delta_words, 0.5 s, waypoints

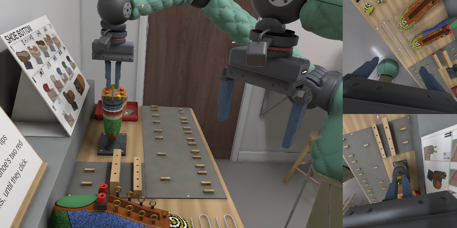R -142 287 848, 0 100 0, -99 0 -11, 13. L 157 206 461, 0 100 0, -74 0 68, 110. Camera 524, 4 40 92, 100 -10 0

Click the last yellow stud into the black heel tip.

R down 6 tipaway 0 close 13 L right 0
